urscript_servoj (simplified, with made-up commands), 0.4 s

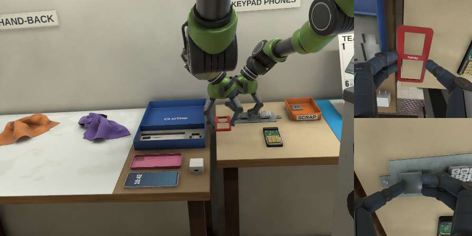R joints 3 29 39 46 -56 94, 640 -184 15, 2 3 -100, -50 -87 -3, 23, tips 0 -20 129, 12 20 131, -12 20 131. L joints -22 25 55 40 -88 77, 536 -33 66, 0 0 -100, -50 -87 0, 43, tips 0 29 145, 12 -31 146, -12 -31 146. Torso joints 748. Base. Camera -411 524 573, 84 -35 -40, -42 -90 -9
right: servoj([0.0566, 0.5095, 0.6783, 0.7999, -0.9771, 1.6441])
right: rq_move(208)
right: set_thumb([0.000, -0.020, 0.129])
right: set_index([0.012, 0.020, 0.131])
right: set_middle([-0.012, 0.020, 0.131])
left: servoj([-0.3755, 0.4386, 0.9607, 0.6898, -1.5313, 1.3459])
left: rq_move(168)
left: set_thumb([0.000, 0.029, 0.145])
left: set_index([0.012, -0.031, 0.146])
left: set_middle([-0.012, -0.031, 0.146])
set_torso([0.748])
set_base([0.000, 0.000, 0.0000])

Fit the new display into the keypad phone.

right: servoj([0.0598, 0.2381, 1.1721, 0.7143, -1.1406, 1.8158])
right: rq_move(239)
right: set_thumb([0.000, -0.015, 0.127])
right: set_index([0.012, 0.017, 0.130])
right: set_middle([-0.012, 0.016, 0.130])
left: servoj([-0.3760, 0.4362, 0.9651, 0.6897, -1.5324, 1.3474])
left: rq_move(197)
left: set_thumb([0.000, -0.006, 0.131])
left: set_index([0.012, 0.001, 0.134])
left: set_middle([-0.012, 0.001, 0.134])
set_base([0.000, 0.000, -0.0002])
